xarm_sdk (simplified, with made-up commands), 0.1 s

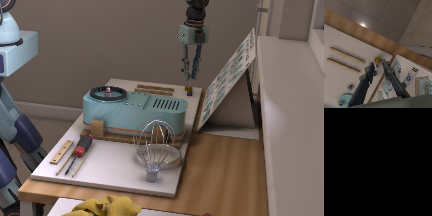R 614 359 800, -1 0 -100, 79 61 -1, 29. Base. Camera 685 -1514 1366, -8 93 -35, 99 11 6
arm.set_servo_cartesian([613.7, 359.0, 799.7, -179.4, -0.3, 127.9])
arm.set_gripper_position(177)
base.move(0.0, 0.0, 0.0)

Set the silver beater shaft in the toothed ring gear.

arm.set_servo_cartesian([613.7, 358.9, 799.3, -179.4, -0.3, 127.9])
arm.set_gripper_position(42)
